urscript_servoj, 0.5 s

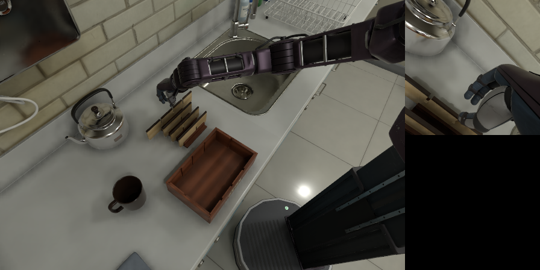R joints 26 41 -23 72 16 -65 57, 537 -420 113, 0 0 -100, 70 -71 0, 19, tips 13 24 104, 20 55 105, 5 55 105, -8 34 55, -18 33 50. Torso joints 916. Base. Camera 501 129 727, -9 -54 -84, -99 13 2
servoj([0.4565, 0.7209, -0.4050, 1.2568, 0.2710, -1.1351, 1.0010])
rq_move(195)
set_thumb([0.013, 0.024, 0.104])
set_index([0.020, 0.055, 0.105])
set_middle([0.005, 0.055, 0.105])
set_ring([-0.008, 0.034, 0.055])
set_little([-0.018, 0.033, 0.050])
set_torso([0.916])
set_base([0.000, 0.000, 0.0000])

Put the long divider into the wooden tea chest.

servoj([0.4655, 0.6420, -0.4255, 1.0601, 0.2109, -0.9696, 1.0040])
rq_move(194)
set_index([0.020, 0.055, 0.106])
set_ring([-0.009, 0.033, 0.055])
set_base([0.000, 0.000, 0.0003])
